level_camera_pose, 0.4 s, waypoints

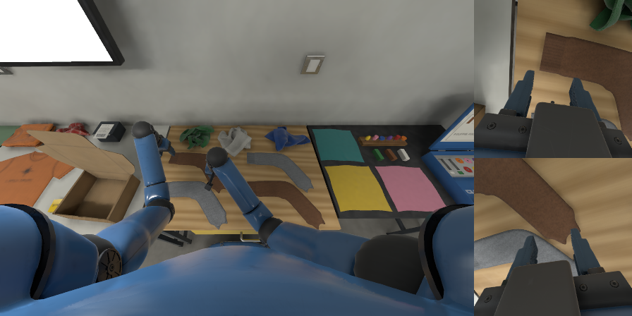R -93 678 350, -10 98 17, 98 12 -13, 52. L -365 669 483, 1 97 23, 100 0 -2, 55. Base. Head 0 56. Camera 1572, 0 83 56, 100 0 0
R477670338490598517598512487052 L409667371501597523600500498055 B500500500 E500500

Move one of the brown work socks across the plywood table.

R476675339493599509584511446052 L410675376500599512600500497052
